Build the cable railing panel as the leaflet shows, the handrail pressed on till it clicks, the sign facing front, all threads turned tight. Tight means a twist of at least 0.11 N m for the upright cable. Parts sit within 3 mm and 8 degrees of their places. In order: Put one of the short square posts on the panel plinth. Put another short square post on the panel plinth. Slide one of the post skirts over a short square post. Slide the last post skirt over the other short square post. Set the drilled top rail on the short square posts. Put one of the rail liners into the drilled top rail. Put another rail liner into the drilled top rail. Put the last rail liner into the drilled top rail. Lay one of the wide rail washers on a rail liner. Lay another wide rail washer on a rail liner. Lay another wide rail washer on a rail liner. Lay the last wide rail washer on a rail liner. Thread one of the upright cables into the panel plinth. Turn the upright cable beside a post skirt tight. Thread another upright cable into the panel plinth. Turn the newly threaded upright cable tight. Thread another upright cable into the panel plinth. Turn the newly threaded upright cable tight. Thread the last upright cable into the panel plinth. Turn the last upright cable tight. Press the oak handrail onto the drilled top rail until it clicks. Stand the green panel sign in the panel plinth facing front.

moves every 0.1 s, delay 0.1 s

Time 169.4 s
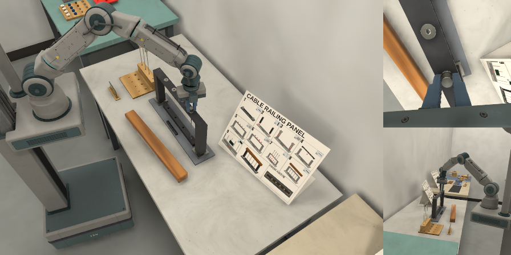C551 R493745475500600501599500515016e416651496

R500500500500557500500
R500500500500557500500
R500500500500557500500
R500500500500556500500
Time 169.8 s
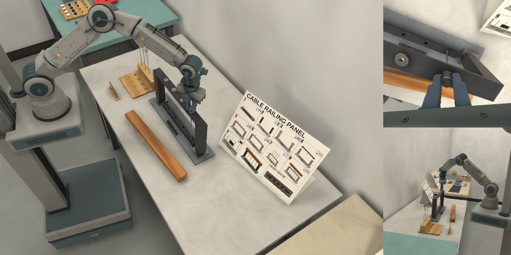C551 R493745475500600501579501438016e417654502

R499500500500556500500e503513520
R500500501500557500500
R500500501499555500500
R500500501499536500500
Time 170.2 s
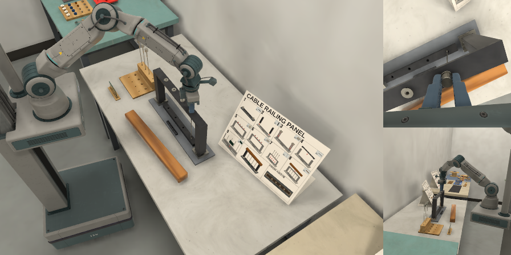C551 R493745475500600501509501400016e417659509

R500500500500514500500
hold
R500500500500500500500
hold
R500500500500500500512
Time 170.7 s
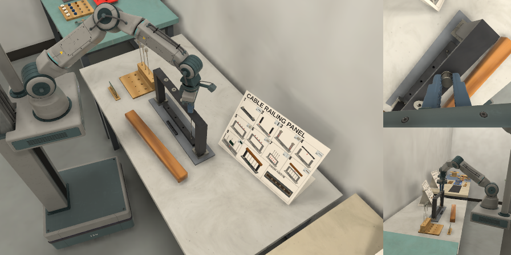C551 R493745475500600501477501403016e418660511

hold
hold
hold
R499500500500497500500
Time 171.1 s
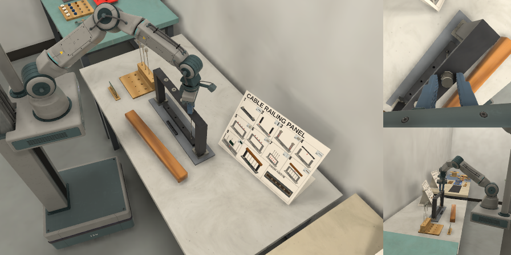C551 R493745476500600501477501403028e418660512

R499500500500478501500
R500500499500456501500
R501500499500443500500
R500499499500440500500
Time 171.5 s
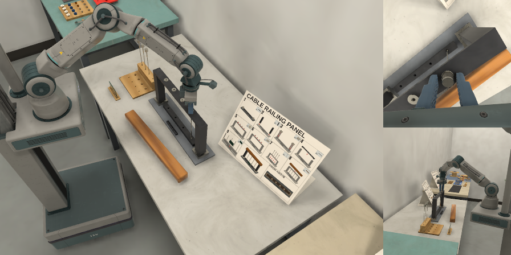C551 R493745476499600501508501400028e418659509

R500499500500439500500
R500499500500439500500
R501500499500439500500
R500500500500440500500
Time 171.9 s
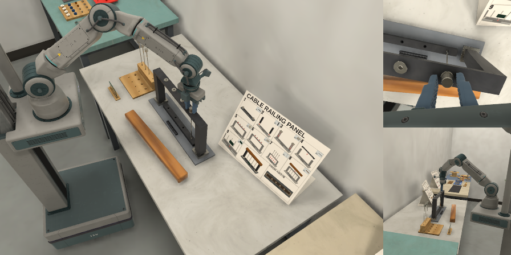C551 R493745475500600500581500442028e417654503

R501500500500440500500
R500500500500440501500e499495486
R500500500500439501500
R501499501500439501500
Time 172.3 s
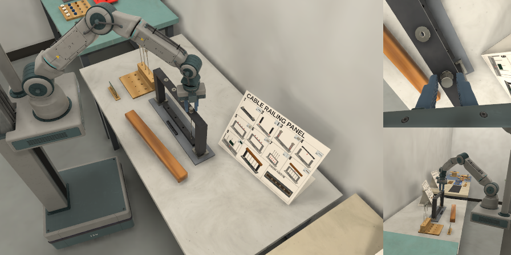C551 R493745475500600500597500525028e416651496

R500499500501440500500
R500500500501440500500
R500500500500440500500
R500500501500439500500
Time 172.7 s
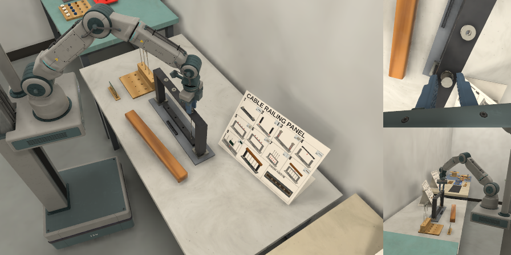C551 R493745475500600501543499590028e415649489

R500500501500439500500
R500500500500440500500
R500500500500440500500
R499500501500440500500
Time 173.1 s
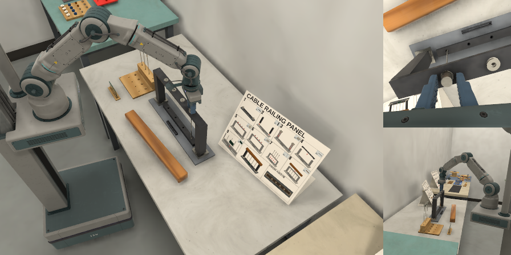C551 R493745475500600501458500591028e415648481

R499500500500440500500
R499500500499439500500
R500500500499439500500
R499500500500440501500
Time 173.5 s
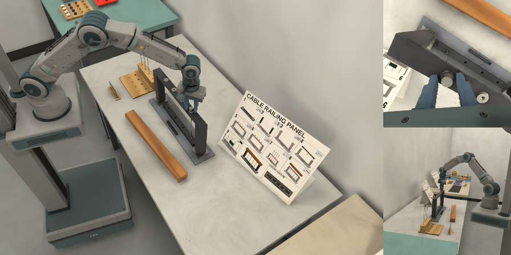C551 R493745476500600500403500525028e414648474

R499500500500440501500
R500500500500440500500
R500500500500439500500
R500500499500439500500
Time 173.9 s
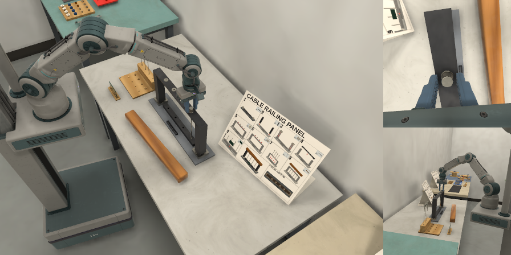C551 R492746476499600500418499442028e414650467

R500500499501440500500e500504486
R500500500501443500500
R500499500500462500500
R500500500500484500500
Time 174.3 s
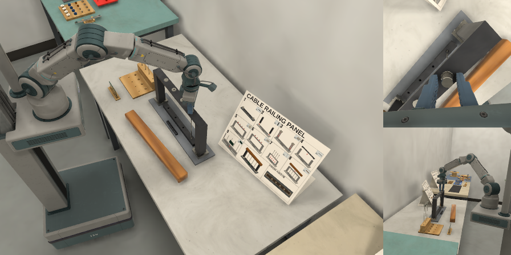C551 R492746475499600500491500400028e414651461

hold
hold
R499500499500500500479
hold
